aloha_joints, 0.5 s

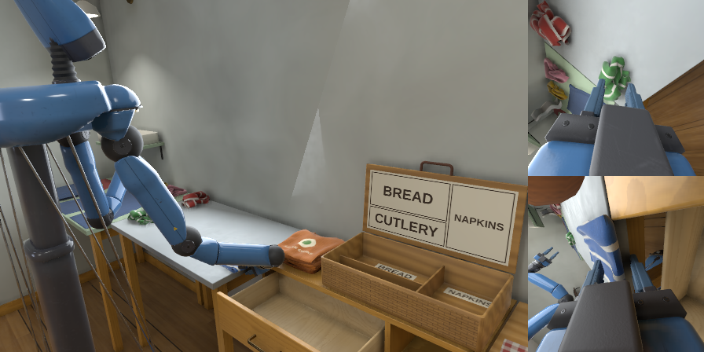R joints 25 17 57 56 -96 -27, 498 -205 804, 11 86 -50, 1 -51 -86, 49. L joints 39 5 120 2 -97 -108, 438 495 973, 38 27 -88, -85 -28 -45, 39. Torso joints 714. Base. Camera -356 -1269 1547, 65 71 -27, 72 -69 -7
[0.677, 0.082, 2.093, 0.027, -1.685, -1.887, 0.41, 0.429, 0.290, 0.998, 0.975, -1.680, -0.468, 0.52, 0.714, 0.000, 0.000, 0.000]

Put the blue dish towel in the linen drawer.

[0.677, 0.082, 2.092, 0.027, -1.684, -1.887, 0.41, 0.440, 0.279, 1.064, 0.982, -1.722, -0.427, 0.31, 0.714, 0.000, 0.000, 0.000]
